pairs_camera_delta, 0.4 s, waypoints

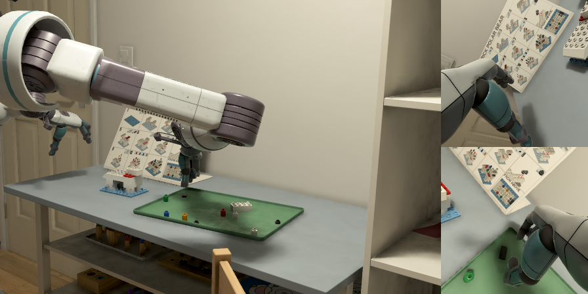R -109 131 1954, -3 98 20, 19 -19 96, 27, tips 24 26 133, 25 91 135, 8 54 93. L -551 -8 2091, -13 76 63, -76 34 -56, 119, tips 22 14 152, 30 -130 154, 6 -130 154. Camera 567, 3 -98 -20

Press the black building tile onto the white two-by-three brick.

R: position x=-11 y=+19 z=+6 rotation rx=+0.0 ry=+0.0 rz=-0.1 grip=+1 thumb thumb_x=+0 thumb_y=-1 thumb_z=+0 index index_x=+0 index_y=+1 index_z=+0 middle middle_x=+0 middle_y=+0 middle_z=+0 | L: position x=+0 y=+0 z=+0
